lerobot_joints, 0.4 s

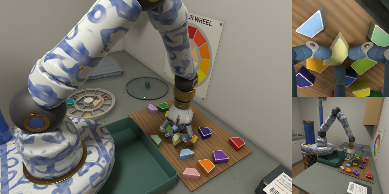R joints 14 38 13 115 -18 29 -85, 476 -22 66, 0 0 -100, -13 99 0, 29, tips 0 -23 132, 19 11 132, -19 10 132. Torso joints 583. Base. Camera 71 -413 614, 45 69 -56, 85 -53 3
{"j1.pos": 13.9, "j2.pos": 38.4, "j3.pos": 13.2, "j4.pos": 114.8, "j5.pos": -17.5, "j6.pos": 28.8, "j7.pos": -85.4, "grip.pos": 20, "thumb_x.pos": 0.0, "thumb_y.pos": -23.2, "thumb_z.pos": 132.4, "index_x.pos": 18.7, "index_y.pos": 10.6, "index_z.pos": 132.3, "middle_x.pos": -19.5, "middle_y.pos": 10.5, "middle_z.pos": 131.9, "t1.pos": 583.0, "forward.pos": 0.0, "left.pos": 0.0, "turn_left.pos": 0.0}

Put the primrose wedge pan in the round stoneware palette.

{"j1.pos": 5.5, "j2.pos": 30.6, "j3.pos": 13.5, "j4.pos": 121.8, "j5.pos": -14.5, "j6.pos": 29.1, "j7.pos": -74.2, "grip.pos": 10, "thumb_x.pos": 0.0, "thumb_y.pos": -18.2, "thumb_z.pos": 129.4, "index_x.pos": 12.9, "index_y.pos": 6.7, "index_z.pos": 129.2, "middle_x.pos": -14.8, "middle_y.pos": 7.4, "middle_z.pos": 129.0, "t1.pos": 583.0, "forward.pos": 0.0, "left.pos": 0.2, "turn_left.pos": 0.0}
